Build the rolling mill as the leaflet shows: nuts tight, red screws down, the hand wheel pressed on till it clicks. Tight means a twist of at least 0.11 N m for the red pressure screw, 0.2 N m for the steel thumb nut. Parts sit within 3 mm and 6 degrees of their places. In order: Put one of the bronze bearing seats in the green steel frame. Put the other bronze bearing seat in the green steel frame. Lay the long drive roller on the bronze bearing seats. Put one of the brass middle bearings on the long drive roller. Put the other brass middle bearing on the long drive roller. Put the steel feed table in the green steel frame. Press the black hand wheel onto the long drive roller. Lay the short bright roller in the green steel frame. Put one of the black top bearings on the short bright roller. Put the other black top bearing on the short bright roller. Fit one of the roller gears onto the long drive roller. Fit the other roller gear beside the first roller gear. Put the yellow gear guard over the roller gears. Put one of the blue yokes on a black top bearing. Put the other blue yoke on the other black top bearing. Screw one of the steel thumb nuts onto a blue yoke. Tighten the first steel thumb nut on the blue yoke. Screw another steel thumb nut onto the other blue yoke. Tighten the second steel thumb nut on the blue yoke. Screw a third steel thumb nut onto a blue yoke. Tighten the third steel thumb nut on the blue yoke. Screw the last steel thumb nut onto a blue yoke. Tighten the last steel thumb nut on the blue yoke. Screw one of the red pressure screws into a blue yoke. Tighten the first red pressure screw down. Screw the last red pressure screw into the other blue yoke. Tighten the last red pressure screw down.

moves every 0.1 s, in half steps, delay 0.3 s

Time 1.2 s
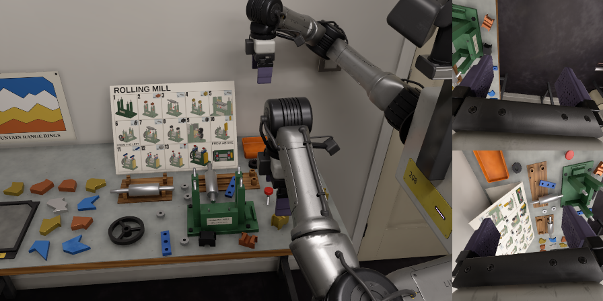C535 R526617511500600500508500400094e581607558 L527634399500600500508500400094e545623327

hold
R500498500 L500498500
R500492500e500492500 L500492500e500492500
R500484500e500484500 L500484500e500484500
R500476500e500476500 L500476500e500476500
R500470500e500470500 L500470500e500470500
R500462500e500464500 L500462500e500462500
R500456500e498460499 L500456500e499458502
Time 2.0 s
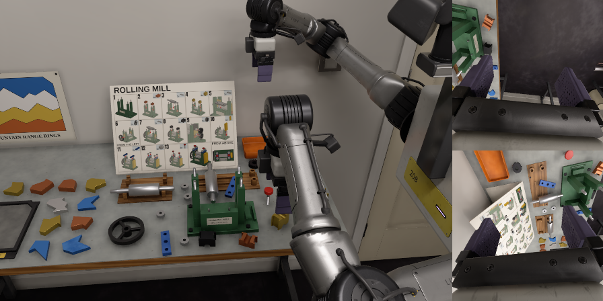C535 R526615511500600500508500400094e581606558 L527632399500600500508500400094e545621327

R500450500e498456499 L500450500e499454502
R500450500e498454499 L500450500e499452502
R500454500e500454500 L500454500e500454500
R500458500e500456500 L500456500e500456500
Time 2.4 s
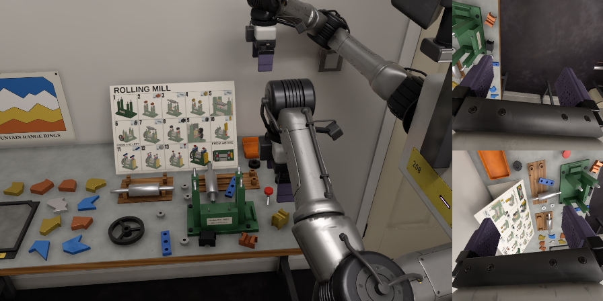C535 R526606511500600500508500400094e581598558 L527623399500600500508500400094e545613327

R500458500e500456500 L500458500e500456500
R500458500e500456500 L500460500e500458500
R500456500e500454500 L500456500e500456500
R500454500e500454500 L500454500e500454500
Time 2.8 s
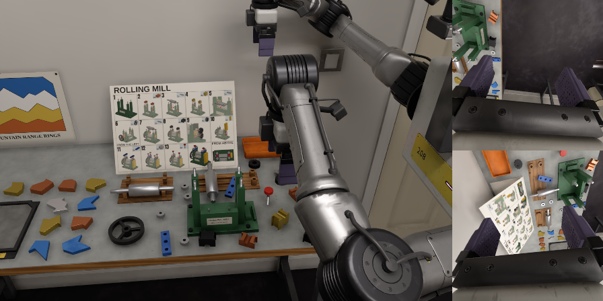C535 R526596511500600500508500400094e581588558 L527612399500600500508500400094e545602328

R500454500e500456500 L500454500e500454500
R500458500e500458500 L500458500e500458500
R500460500e500458500 L500458500e500458500
R500456500e500456500 L500456500e500456500
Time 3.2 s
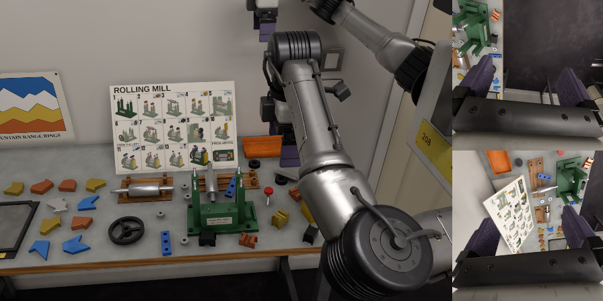C535 R526586511500600500508500400094e581578558 L527603399500600500508500400094e545593328

R500458500e500456500 L500458500e500458500
R500458500e500458500 L500458500e500458500
R500456500e500458500 L500456500e500456500
R500458500e500458500 L500458500e500458500
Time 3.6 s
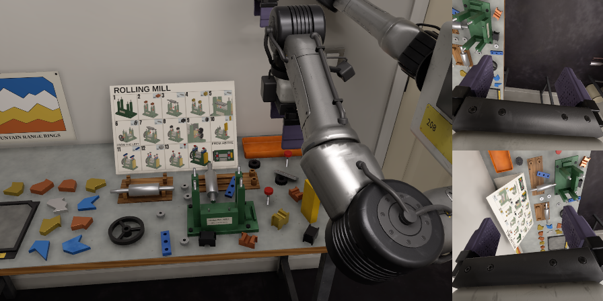C535 R526576511500600500508500400094e581568558 L527593399500600500508500400094e545583328

R500460500e500458500 L500460500e500460500
R500458500e500458500 L500460500e500458500
R500458500e500458500 L500458500e500458500
R500458500e500458500 L500458500e500458500
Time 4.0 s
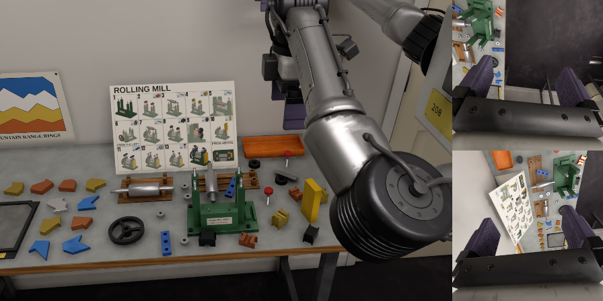C535 R526567511500600500508500400094e581559558 L527584399500600500508500400094e545573328

R500458500e500458500 L500458500e500458500
R500460500e500458500 L500458500e500458500
R500458500e500458500 L500456500e500458500
R500458500e500458500 L500458500e500458500
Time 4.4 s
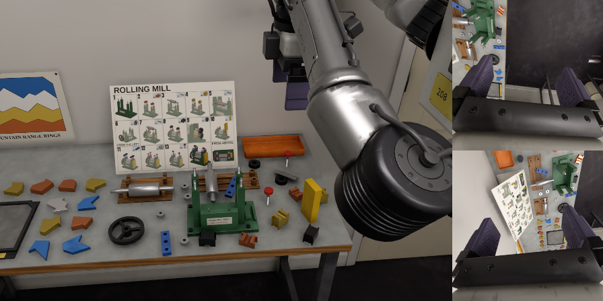C535 R526559511500600500508500400094e581549558 L527576399500600500508500400094e545564328

R500460500e500458500 L500460500e500460500
R500458500e500458500 L500460500e500458500
R500460500e500458500 L500460500e500458500
R500464500e502460501 L500464500e500462500
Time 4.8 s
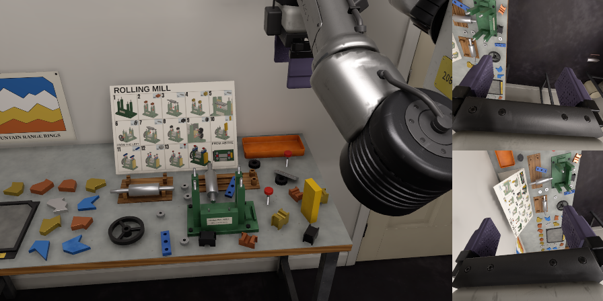C535 R526548511500600500508500400094e581540558 L527565399500600500508500400094e545555328

R500472500e503466502 L500472500e501468498
R500480500e502476501 L500480500e501478498
R500488500e500486500 L500488500e500486500
hold
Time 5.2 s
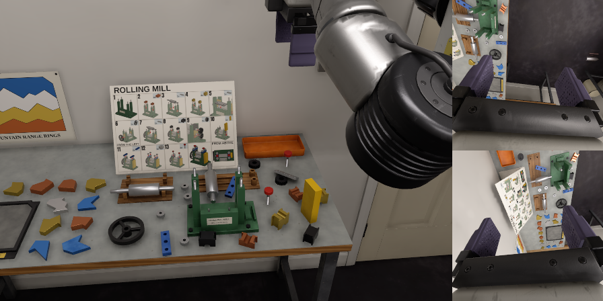C535 R526540511500600500508500400094e581531558 L527556399500600500508500400094e545546328

L500498500
R500498500
hold
hold
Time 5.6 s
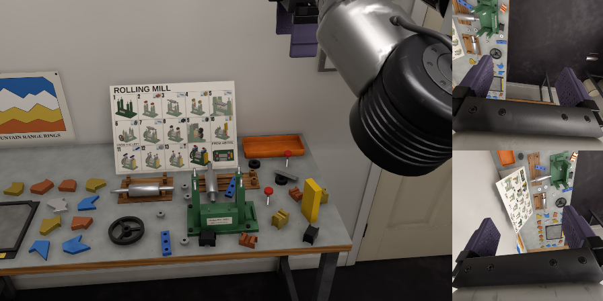C535 R526537511500600500508500400094e581527558 L527554399500600500508500400094e545543327

L506512497499502497500e504494489
L513530489498506496500e511490474
L522550478497510494500e518482462
L533568471495512488500e524480451
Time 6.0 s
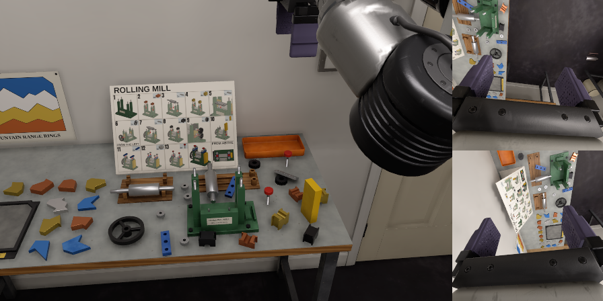C535 R526537511500600500508500400094e581527558 L527554399500600500508500400094e545543327

L540584463495516485500e527478449
L545596459496518484500e526490455
L546598457494518483500e520520461
L546600457495518481500
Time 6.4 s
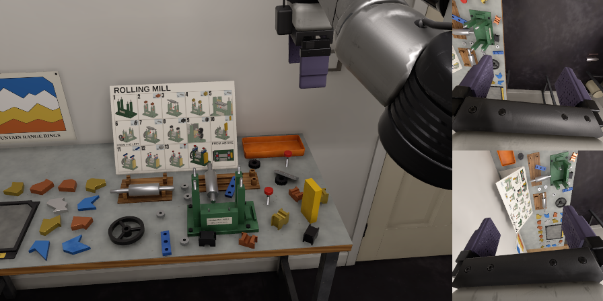C535 R526537511500600500508500400094e581527558 L533567394507600496500496400094e548539319

L547600458497520482500
L547600458497520482500
L545598459497518482500
L545598459497518482500
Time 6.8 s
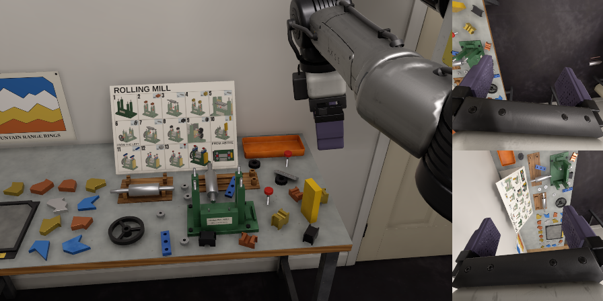C535 R526537511500600500508500400094e581527558 L544589384519598491485494401094e553544310

L547600458498518480500
L546598460499516481500e526550478
L541588461500516484500
L535576467499514486500
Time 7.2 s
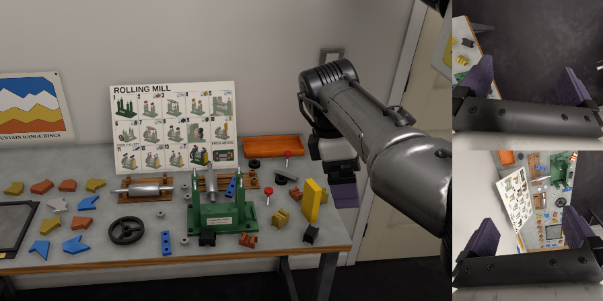C535 R526537511500600500508500400094e581527558 L554611375531594485470495405094e558558304

L526556478500510488500
L515534486500506493500
L505516491
hold
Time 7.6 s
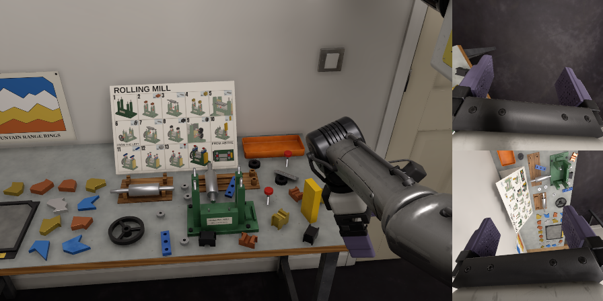C535 R526537511500600500508500400094e581527558 L563630367541589480459499409094e563568300

hold
L500498500
hold
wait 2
R499504497
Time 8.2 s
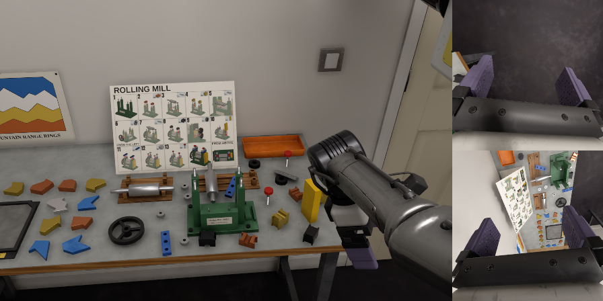C535 R526537511500600500508500400094e581527558 L564633366542588480457500410094e565571299

R497510489498502499500
R494518483495504497500
R492524474493504496500
R490532466491506495500
R489538459490508494500
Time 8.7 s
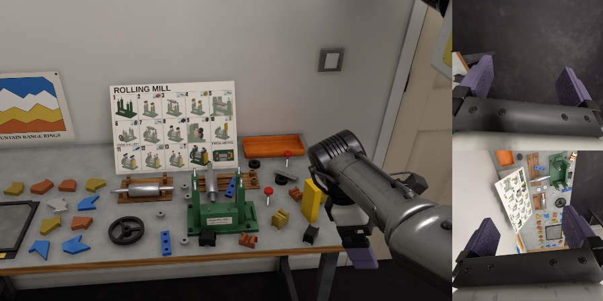C535 R525538509500600499507499400094e581527558 L564633366542588480457500410094e565571299

R489546455488508493500
R492552447486510492500
R494558439484514488500
R498564432483516485500
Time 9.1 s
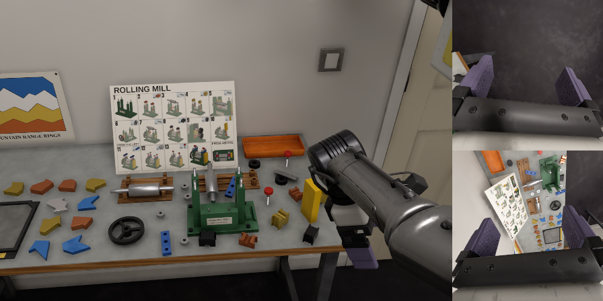C535 R523546501504600492502492400094e578529557 L564633366542588480457500410094e565571299

R503570428482518483500
R510576420480520479500
R517580415478524474500
R524582410477528468500
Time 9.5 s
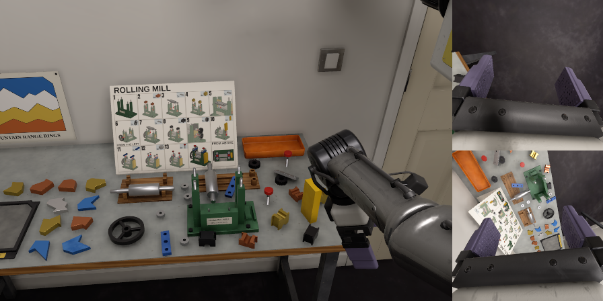C535 R522559487512597479490481402094e573533554 L564633366542588480457500410094e565571299

R532584405477532464500
R540582403479534460500e473542482
R549580404480538454500e474544478
R558578404482542448500
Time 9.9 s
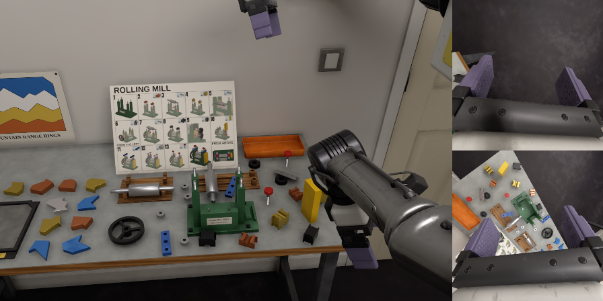C535 R527577468527588461466470411094e566540551 L564633366542588480457500410094e565571299

R565576404486544441500
R571572405489546436500
R577566408492548430500
R580562410496550424500
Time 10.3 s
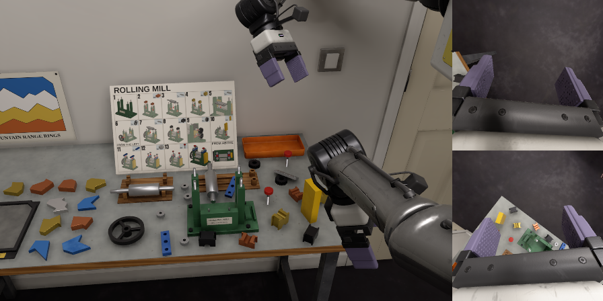C535 R538595447541568439432479430094e560551546 L564633366542588480457500410094e565570299

R581556413499550418500
R580552417504552414500
R577550422507552409500e512592468
R573546427510552407500e520598465
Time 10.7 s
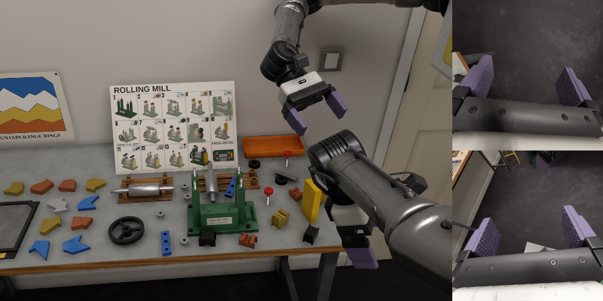C535 R555609426545540420411521460094e556567540 L564633366542588480457500410094e565570299

R572546428513552401500e528600461
R567542433513550401500e534596457
R562540437514550400500e545596454
R557538441513550401500e553596452
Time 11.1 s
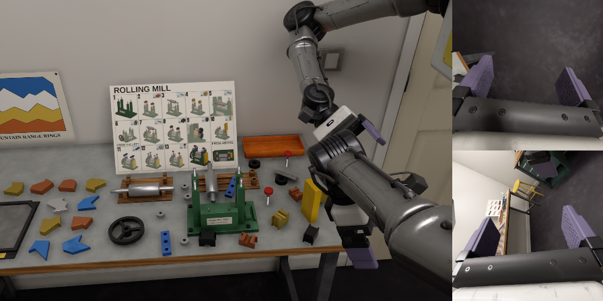C535 R572620409531518407438579495094e558587532 L564633366542588480457500410094e565571299

R554534446511550405500e562592453
R549530455509550413500e570586455
R544526463506548422500e578578457
R538524471505546431500e585570461
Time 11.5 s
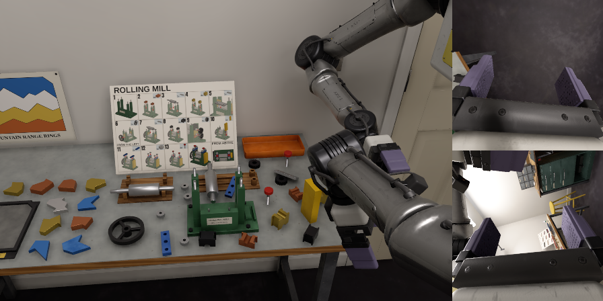C535 R585628395505514401512598515094e567608522 L564633366542588480457500410094e565570299

R531522479505546440500e593562464
R527522486504544449500e597552468
R521524491506542455500e600544470
R519526499508542458500e604536472
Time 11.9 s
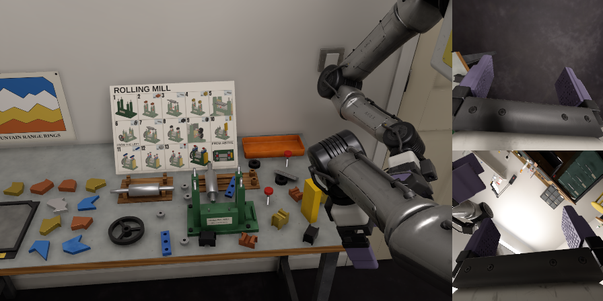C535 R593633388483522404563577506094e584625513 L564633366542588480457500410094e565571299

R520528505511540460500e603528474
R523528511511540460500e605520475
R526530515513540461500e605512475
R530532520513538461500e602506476
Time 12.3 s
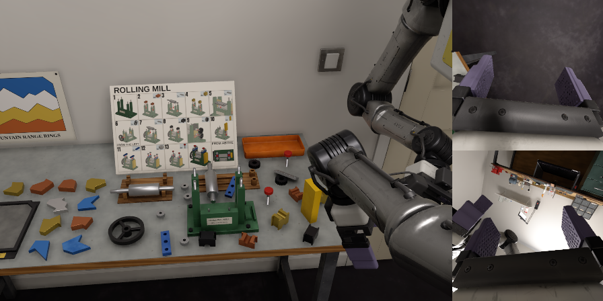C535 R599640387461538416587546481094e606635506 L564633366542588480457500410094e565571299

R535532523515538462500e599500477
R538530527517536463500e597494476
R541530529517534463500e594488478
R545528531517534463500e588484480
